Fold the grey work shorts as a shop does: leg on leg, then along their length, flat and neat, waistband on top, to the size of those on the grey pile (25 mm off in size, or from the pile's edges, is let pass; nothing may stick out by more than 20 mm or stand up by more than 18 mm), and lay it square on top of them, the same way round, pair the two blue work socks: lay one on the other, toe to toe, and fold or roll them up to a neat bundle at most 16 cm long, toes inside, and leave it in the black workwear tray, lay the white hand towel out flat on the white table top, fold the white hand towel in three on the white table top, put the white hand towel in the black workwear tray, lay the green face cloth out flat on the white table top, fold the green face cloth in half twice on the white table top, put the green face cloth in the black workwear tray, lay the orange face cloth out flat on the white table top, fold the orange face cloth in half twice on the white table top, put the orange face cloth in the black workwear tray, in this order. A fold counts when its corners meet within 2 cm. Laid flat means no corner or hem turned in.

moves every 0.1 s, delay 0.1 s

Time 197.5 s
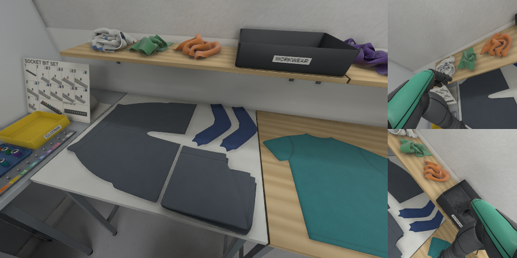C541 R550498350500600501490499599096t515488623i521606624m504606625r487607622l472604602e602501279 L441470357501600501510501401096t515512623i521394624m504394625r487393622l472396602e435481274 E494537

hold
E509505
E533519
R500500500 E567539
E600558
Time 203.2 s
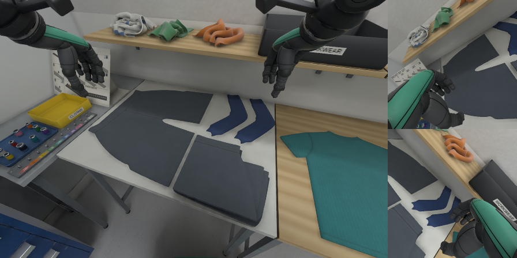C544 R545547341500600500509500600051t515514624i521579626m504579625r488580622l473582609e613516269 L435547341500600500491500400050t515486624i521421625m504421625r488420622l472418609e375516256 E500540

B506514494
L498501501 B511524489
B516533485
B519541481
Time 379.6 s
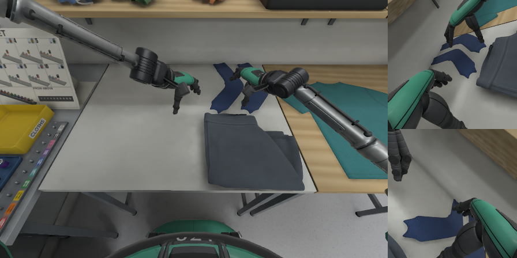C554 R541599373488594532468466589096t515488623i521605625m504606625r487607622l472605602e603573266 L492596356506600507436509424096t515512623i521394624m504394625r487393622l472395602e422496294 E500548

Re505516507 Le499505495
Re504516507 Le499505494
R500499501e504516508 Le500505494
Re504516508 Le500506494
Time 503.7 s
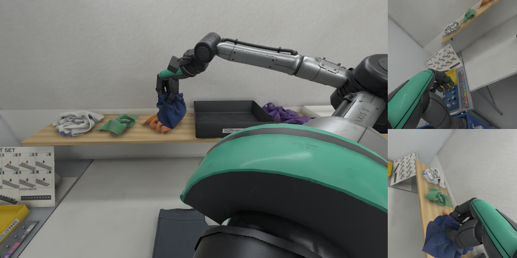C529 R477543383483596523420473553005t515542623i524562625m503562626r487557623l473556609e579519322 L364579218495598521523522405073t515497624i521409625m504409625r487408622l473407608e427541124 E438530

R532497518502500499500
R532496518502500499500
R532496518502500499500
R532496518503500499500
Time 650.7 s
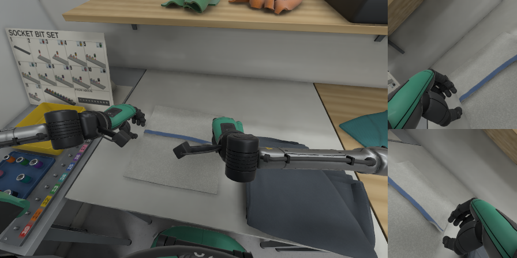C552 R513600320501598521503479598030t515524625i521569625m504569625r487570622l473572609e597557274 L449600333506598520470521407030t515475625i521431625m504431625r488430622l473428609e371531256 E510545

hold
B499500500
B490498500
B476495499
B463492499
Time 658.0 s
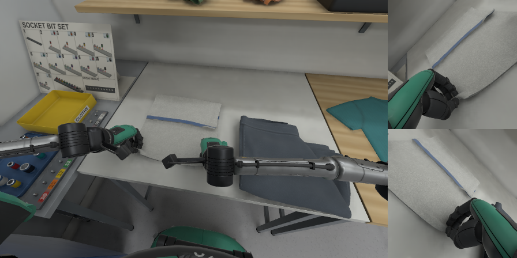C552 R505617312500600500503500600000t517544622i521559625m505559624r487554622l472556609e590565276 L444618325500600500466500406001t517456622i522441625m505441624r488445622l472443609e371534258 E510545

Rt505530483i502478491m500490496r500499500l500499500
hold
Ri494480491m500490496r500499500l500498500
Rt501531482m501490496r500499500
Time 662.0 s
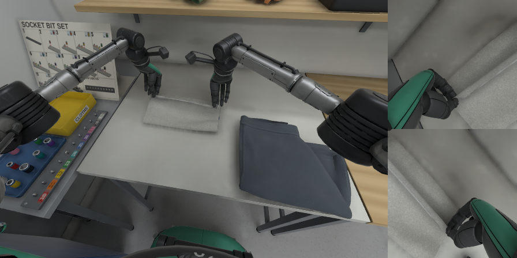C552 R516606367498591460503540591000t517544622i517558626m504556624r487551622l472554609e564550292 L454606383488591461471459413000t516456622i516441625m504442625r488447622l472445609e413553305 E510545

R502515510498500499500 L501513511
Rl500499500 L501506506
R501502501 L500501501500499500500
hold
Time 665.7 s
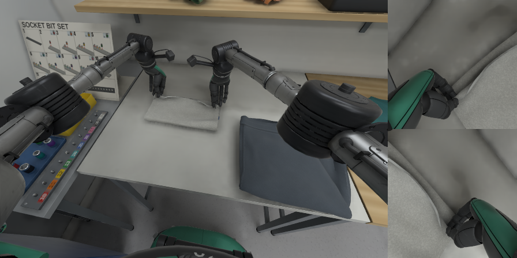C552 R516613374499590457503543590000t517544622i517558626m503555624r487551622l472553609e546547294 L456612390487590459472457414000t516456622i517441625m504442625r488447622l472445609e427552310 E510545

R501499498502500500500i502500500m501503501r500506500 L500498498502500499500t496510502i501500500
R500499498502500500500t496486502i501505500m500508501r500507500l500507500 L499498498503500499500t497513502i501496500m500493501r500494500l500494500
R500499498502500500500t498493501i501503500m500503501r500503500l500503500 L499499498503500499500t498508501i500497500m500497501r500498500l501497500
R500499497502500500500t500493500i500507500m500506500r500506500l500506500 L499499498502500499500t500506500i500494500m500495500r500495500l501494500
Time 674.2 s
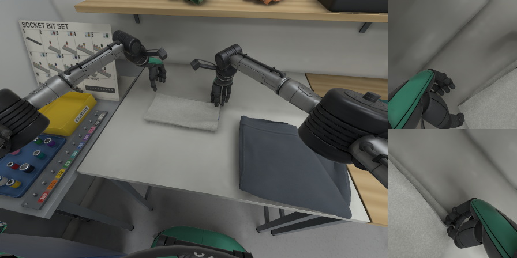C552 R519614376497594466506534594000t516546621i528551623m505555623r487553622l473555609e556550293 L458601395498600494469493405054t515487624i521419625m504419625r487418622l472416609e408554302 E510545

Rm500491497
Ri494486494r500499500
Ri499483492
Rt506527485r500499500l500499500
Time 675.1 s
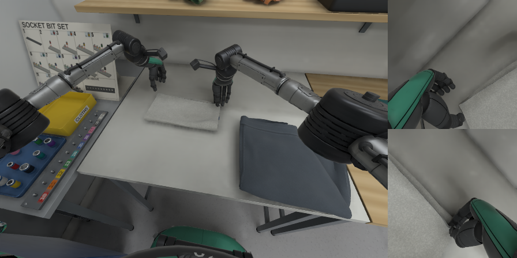C552 R519614376497594466506534594000t510547621i517555624m503556626r487551622l472553609e556550293 L458601395498600494469493405054t515487624i521419625m504419625r487418622l472416609e408554302 E510545

hold
R500498500
R501494500501501500500
R501490500502502500500
R501488500502502499500
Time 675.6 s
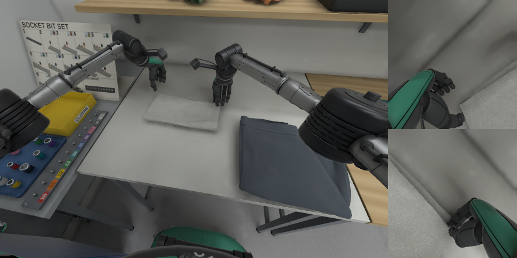C552 R519613376497594467507534594000t511547621i519554624m504557626r487550622l472552609e557550293 L458601395498600494469493405054t515487624i521419625m504419625r487418622l472416609e408554302 E510545

R502490500502502499500
R502496502
R502502504
R501505505
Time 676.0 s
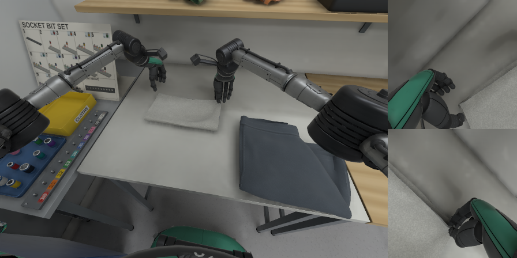C552 R520609377497595469510531595000t511547621i519554624m504557626r487550622l472552609e559549293 L458601395498600494469493405054t515487624i521419625m504419625r487418622l472416609e408554302 E510545

R502506505
R502505505
R502504505
hold
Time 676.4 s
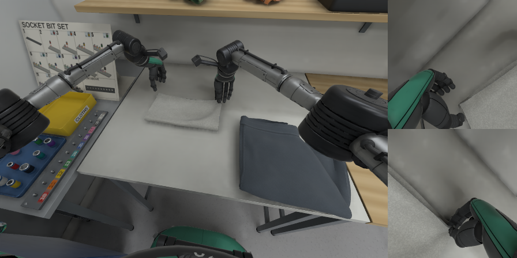C552 R521612379497595469510531595000t511547621i519554624m504557626r487550622l472552609e555549294 L458601395498600494469493405054t515487624i521419625m504419625r487418622l472416609e408554302 E510545

hold
R500500500
hold
R500500500501500500500
R500501501503501500500
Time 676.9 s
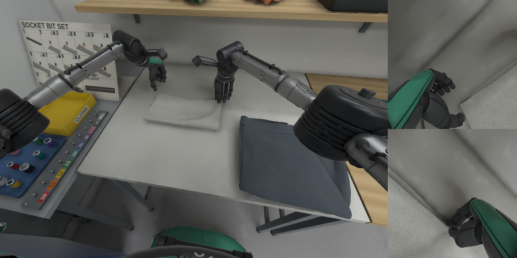C552 R521613380497595469510531595000t511547621i519554624m504557626r487550622l472552609e553549294 L458601395498600494469493405054t515487624i521419625m504419625r487418622l472416609e408554302 E510545

R501503501504501500500
R500503501504500500500
R501503501505500499500t508527484m501488494e511500499
R500501502505500499500t507518491i501487495m501491496r500502500l500503500
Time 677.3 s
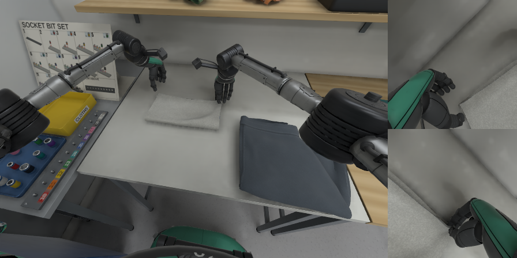C552 R521614381497596474510526596000t511547621i519554624m504557626r487550622l472552609e557550293 L458601395498600494469493405054t515487624i521419625m504419625r487418622l472416609e408554302 E510545

R500500502505500500500t505501500i501497499m500498498r500506500l499506500
R500500503504500500500t504486503i501507501m500505499r500513501l500511500
R501500503504500500500t504489503i500504501m500501499r500507500l500506500
R500499503505500500500t505483503i500510501m501507500r500508499l501508500
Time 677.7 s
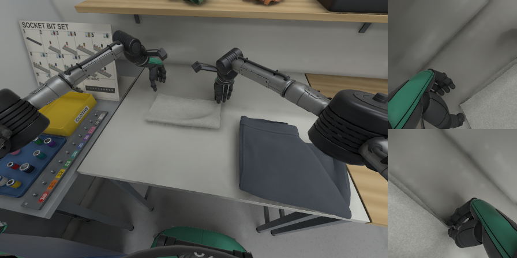C552 R521614382498598481510519598000t512543622i521556625m503558626r487556622l471557609e560551293 L458601395498600494469493405054t515487624i521419625m504419625r487418622l472416609e408555302 E510545

R499498502505500500500t501493501i500504500m500502500r500502499l501503500
R498492501504499499500t500492500i500507500m500507500r500507500l501508500
R497486500502498499500t499499500i500501500m500501500r500502500l500503500
R495483499502498500500t499495500i500506500m500507500r500507500l500507500
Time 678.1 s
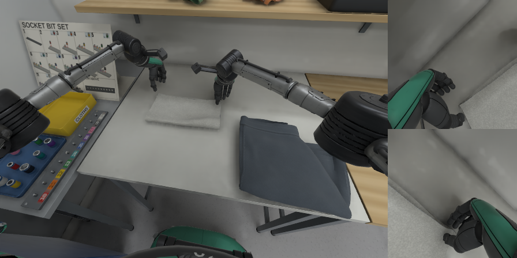C552 R521613383499599487510513599019t516529625i521564626m504563625r487563622l473565609e563551292 L458601395498600493469493405054t515487624i521419625m504419625r487418622l472416609e408555302 E510545

R494483498502498500500t499498500i500502500m500502500r500502500l500503500
R493480495502499500500t500493500i500507500m500508500r500508500l500507500
R493478492502499500500t500489500i500511500m500511500r500511500l500511500
R495486494t500487500i500513500m500513500r500512500l500512500
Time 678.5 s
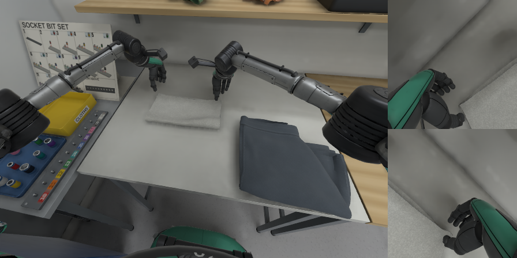C552 R518605382499600491508509599029t515525624i521569626m504569625r487569622l473571609e566548292 L458601395498600493469493405054t515487624i521419625m504419625r487418622l472416609e408554302 E510545

R499496498500500500500r500509500l500509500
hold
R500500500
hold
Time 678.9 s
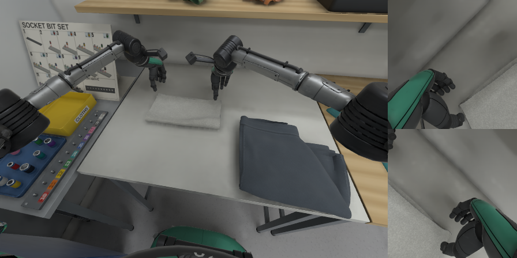C552 R517602381499600492507508599053t515513624i521581626m504581625r487582622l472584609e568547292 L458601395498600494469493405054t515487624i521419625m504419625r487418622l472416609e408555302 E510545

hold
hold
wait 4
R496504501499497500500t500502500r500498500l500498500 L505504498499502501500t500498500i500501500r500501500l500502500
R491509502498494500500t500503500i500497500m500497500r500497500 L510510497498505501500t500493500i500503500m500501500r500503500l500503500
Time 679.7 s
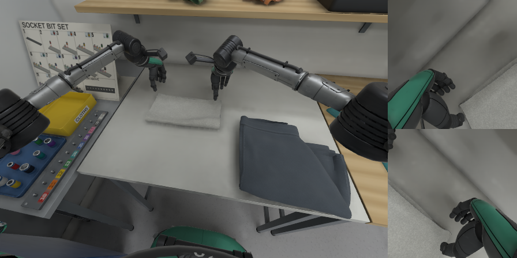C552 R517602381500600491506509599054t515512624i521581626m504582625r487582622l472584609e568547292 L458601395498600493469493405054t515487624i521419625m504419625r487418622l472416609e408555302 E510545

R490511502498493500500t500505500i500498500m500499500r500497500l500497500 L513512497497506501500t500497500i500502500m500502500r500502500l500502500
R490511502498493500500t501511499i500495500m500497500r500496500l500496500 L513512497497505501500t500495500i500503500r500504500l500503500
R491511503498493500500t500502500m500496500 L512512496497505502500t501487498i499508499m500505499
R491510502498494500500t500508499i500494499 L511511496497505502500t500499500i500503500m500503500
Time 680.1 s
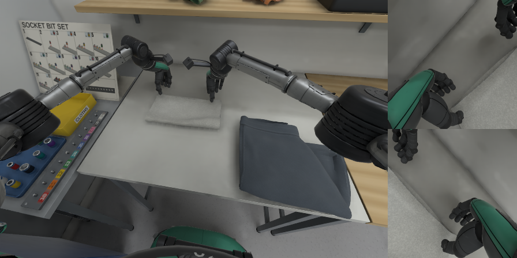C552 R513607382501599488496512599044t515520624i521578626m504579625r487578622l472580610e562549293 L463607393495599489462488408046t515482624i521422625m504420625r487422622l472420609e412556304 E510545

R494506501499496500500t500496500i500499500m500498500 L507506498499503501500t500494500i500504500m500503500
Rt500497500 L503501499t499507501i500498501
Li500498500
Ri500501500
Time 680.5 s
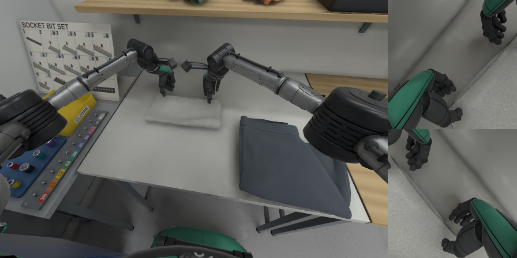C552 R511609383501599486491514599043t515518624i521576626m504576625r487577622l472579610e558550293 L466609392493599488458486410039t515479624i521425626m504424625r488423622l472421609e415557305 E510545

R500500500 L500501500
R500506500 L500506500
R500512500 L500512500499500499500
R500514500500501500500 L500514500
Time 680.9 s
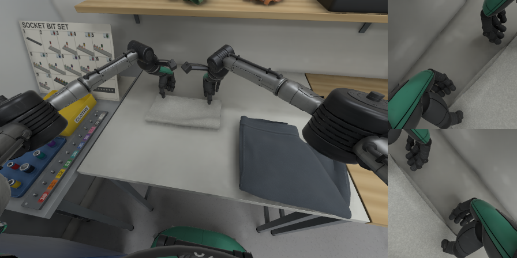C552 R511611383501599486491514599044t515518624i521576626m504576625r487577622l472579610e558550293 L466611393494599488458486410044t515482624i521424625m504424625r488423622l472421609e415557305 E510545

R500513500 L501513500
R500508500 L501508499
hold
hold
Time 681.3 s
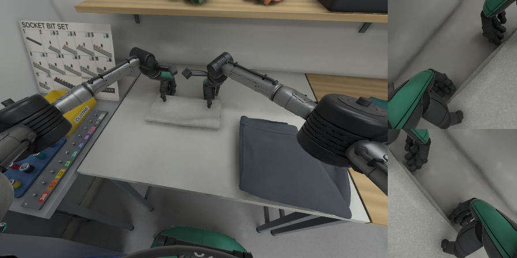C552 R511616383501599486492514599044t515518624i521576626m504576625r487577622l472579610e556552293 L466616392494599487458486410044t515482624i521423625m504424625r488423622l472421609e416559304 E510545

hold
R500500499
R500501499 L500501500
R500502499 L500502500
R500503500 L500503499
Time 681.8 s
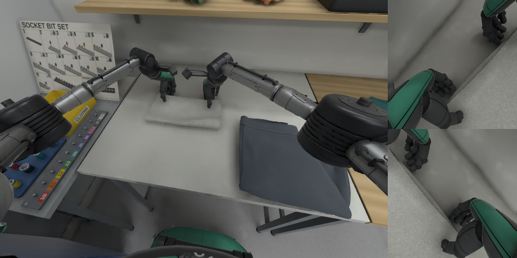C552 R511616383501599486492514599044t515518624i521576626m504576625r487577622l472579610e556553293 L466616392494599487458486410044t515482624i521424625m504424625r488423622l472421609e416559304 E510545

R500503500 L499503499
R500503499 L499503499
R500504499 L500504500
L500504500
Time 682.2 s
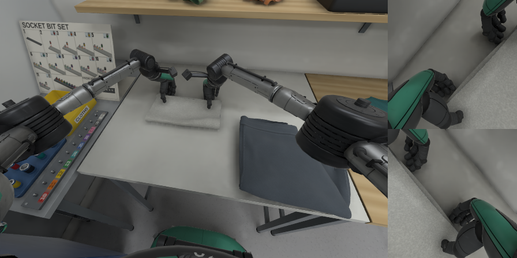C552 R511617383501599487492513599044t515517624i521576625m504576625r487577622l472579610e556553293 L466617392494599487458486410043t515482624i521423625m504424625r488423622l472421609e416560304 E510545

L500504499t501501500
hold
hold
Rt500501500i500499500r500495500l500496500 Lt500499500r500504500l500505500
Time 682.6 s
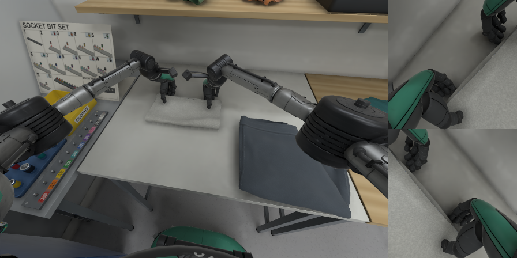C551 R511617383501599487492513599044t515518624i521576625m504576625r487577622l472579610e556553293 L466617393495599488459487410044t515483624i521424625m504424625r488423622l472421609e416560304 E510545

Rt500507500i500496500m500498500r500494500l500494500 Lt501492499i500503500m500502500r500506500l500506500
Rt501516498i500492499m500496499 Lt501483497i500508499m500504499
Rt502524494i500487497m500493498 Lt502474494i500513498m500506499
Rt502519495i500490498r500497500l500497500 L499504500i500512498m500506499r500502500l500502500
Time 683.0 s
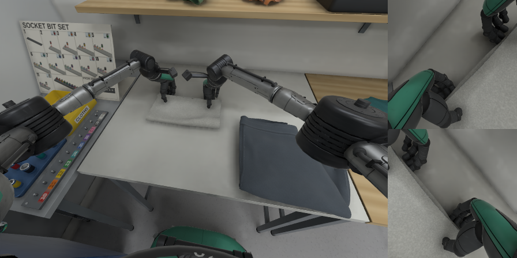C551 R511617383501599487492513599032t515525624i521571625m504574625r487571622l472573610e556553293 L466617392495599487458486410031t515474623i521428625m504427624r488429622l472426609e416560304 E510545

Rt500504499i500497500m500497500r500496500l500496500 Lt500511502i500496501m500499501r500497500l500498500
Rt499493502i500502501r500496500l500496500 L500503501t499520504i500491502r500497500
R501503500t499492503i500502501r500496500l500496500 Lt499524504i500490502m500496501
Rt499493503m500500501 Lt499518502
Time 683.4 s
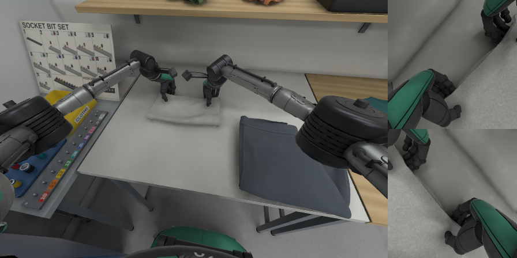C551 R511617383501599487492513599020t516533622i521567624m504570624r487567622l472569610e555553293 L466617393495599487458486410032t515476624i521430625m504428625r488427622l472425609e416560304 E510545

R500504500t499494502i500501501 Lt500512501i500493501
Rm500499500r500498500l500499500 Lt500506501
Rm500499500l500499500 L500505500t500502501i500493501
Rr500499500 Lt500495500i500500501m500503501r500503500l500502500
Rt500496501i500501500r500503500l500502500 Lt500493499i500501500m500503500
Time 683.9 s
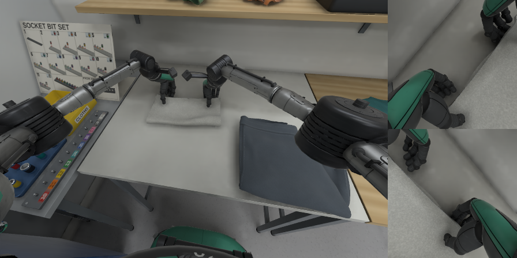C551 R510617383501599487492513599024t515529623i521568625m504569625r487564622l472567610e555553293 L466617393495599488458486410046t515489625i521428625m504426625r488426622l472425609e416560304 E510545

Rt500494501i500502500m500501500r500506500l500506500 Lt500493499m500503500l500502500
Rr500506500 L499504500t500492499
Rt500493501i500503500r500504500
Rm500501500 Lt500494500
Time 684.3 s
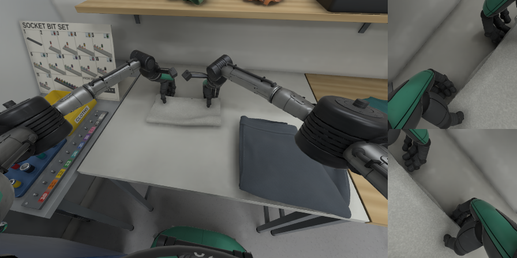C551 R510617383501599487492513599026t515528623i521568625m504569625r487569622l472571610e555553293 L466617393495599487458486410040t515484625i521429625m504429625r488429622l472427609e416560304 E510545

R501504500t500494502 L500504500t500496500m500501500r500503500l500504500
Rt500494501i501503501 Lt501490498i500505499m500503499r500506500l500506500
Rt500495501 Lt501482496i500509498m500505498l500506500
Rt500495501 Lt502482496m500505499r500504500
